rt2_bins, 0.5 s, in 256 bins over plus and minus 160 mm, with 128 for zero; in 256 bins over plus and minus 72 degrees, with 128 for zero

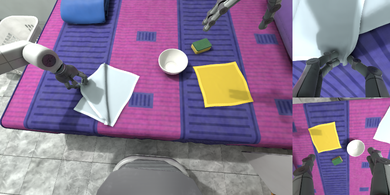R 646 -205 350, 0 0 -100, 0 100 0, 126, tips 0 -75 146, 12 74 147, -12 74 147. L 605 393 18, 6 -6 -100, -72 69 -8, 18, tips 0 23 145, 12 -13 146, -12 -10 147. Camera 331 7 599, 34 5 -94, 6 -100 -3

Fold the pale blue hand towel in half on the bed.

0 128 128 128 128 128 128 0 128 128 128 128 128 128 128 128 128 128 127 128 128 128 128 255 128 124 128 128 133 129 128 132 128
